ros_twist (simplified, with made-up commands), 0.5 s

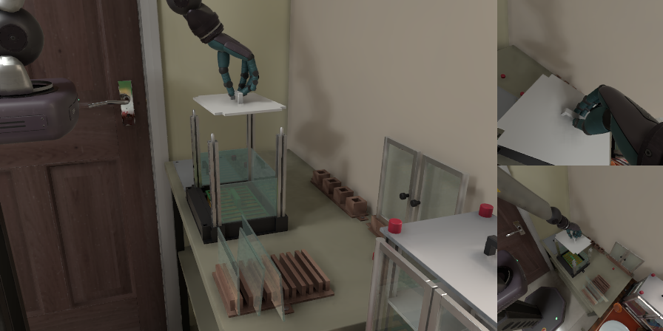R 511 32 319, 0 0 -100, 100 0 0, 7, tips 14 37 125, 21 58 127, 4 60 125, -13 61 121, -28 77 109. Base. Camera 245 -941 506, 27 90 -35, 96 -29 -1

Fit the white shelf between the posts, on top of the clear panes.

twist: {linear: {x: -0.002, y: -0.004, z: -0.028}, angular: {x: 0.00, y: 0.00, z: 0.00}}
gripper: {position: 0.000}
thumb: {thumb_x: 0.000, thumb_y: 0.000, thumb_z: 0.000}
index: {index_x: 0.000, index_y: 0.000, index_z: 0.000}
middle: {middle_x: 0.000, middle_y: 0.000, middle_z: 0.000}
ring: {ring_x: 0.000, ring_y: 0.000, ring_z: 0.000}
little: {little_x: 0.000, little_y: 0.000, little_z: 0.000}
cmd_vel: {linear: {x: 0.000, y: 0.000}, angular: {z: 0.000}}
